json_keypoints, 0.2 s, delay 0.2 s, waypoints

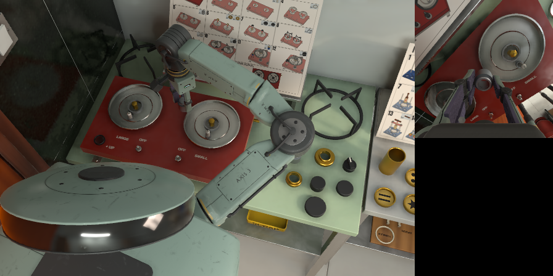R 626 160 903, 0 0 -100, -57 -82 1, 36. Base. Camera 32 -237 1918, 43 24 -87, 41 -91 -5
{"arm": {"points": [626.2, 160.2, 1023.4, 641.7, 182.6, 903.2, 609.7, 136.8, 903.6]}, "base": [0.0, 0.0, 0.000]}

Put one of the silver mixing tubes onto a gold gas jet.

{"arm": {"points": [604.4, 258.5, 1033.6, 609.8, 267.2, 913.6, 598.3, 250.8, 913.6]}, "base": [0.1, 0.5, 0.000]}
